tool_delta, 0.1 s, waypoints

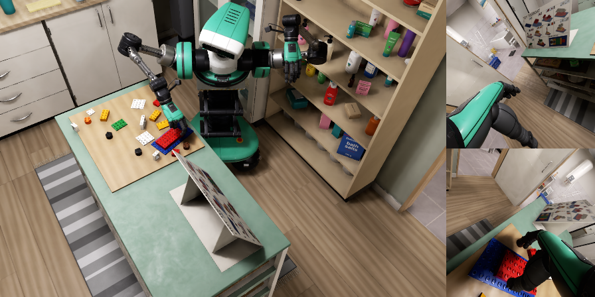R -197 1341 1210, -7 99 -7, 72 0 -69, 74, tips 15 2 124, 24 90 125, 6 91 125, -10 41 60, -22 40 54. L 299 1132 1365, 1 100 -1, -6 1 100, 96, tips 15 12 123, 21 -106 124, 4 -106 125, -13 -107 122, -28 -104 102. Base. Camera 1412, 1 78 63, 100 -1 0

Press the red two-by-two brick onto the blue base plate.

R481519489501503527501t500501500i500500500m500501500r500500504l501500502 L499499500500500500500t500500500 B500500500
